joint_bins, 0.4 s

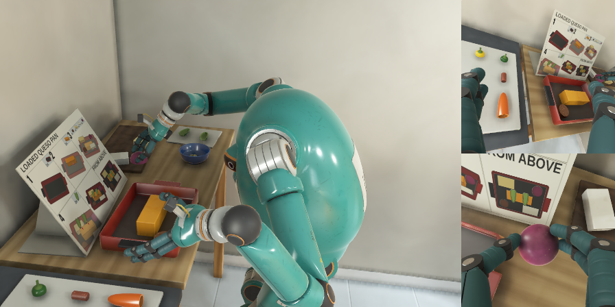R joints 73 48 -44 129 -136 97 -36, 500 -85 118, 59 16 -79, 38 -92 10, 40, tips 0 -30 145, 12 23 145, -12 33 147. L joints -10 38 85 129 -69 86 -87, 271 476 254, 86 -35 -37, -19 -89 41, 126, tips 0 75 145, 12 -74 147, -12 -74 147. Torso joints 432. Base. Camera 2 1232 824, 12 -89 -45, -99 -16 3

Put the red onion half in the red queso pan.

177 81 72 106 121 172 228 52 128 128 128 128 128 128 128 128 128 128 128 128 128 128 128 128 255 128 128 128 128 128 128 128 128 128 128 128 128 128
